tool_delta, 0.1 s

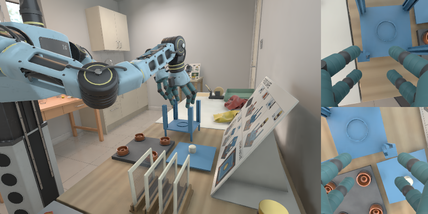R 79 165 669, 14 97 21, 74 4 -67, 57, tips 19 -37 131, 19 37 131, -19 37 131, -19 -37 131. L 42 166 829, 36 90 -27, -55 -3 -83, 35, tips 19 25 131, 19 -26 131, -19 -26 131, -19 26 131. Base. Camera 349, -2 26 96, 100 6 0

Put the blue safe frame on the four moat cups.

R527514500503511481501t500500500i500501500m500501500r500499500 L519486504507495494501t500500500i500500500m500500500r500500500 B500500500
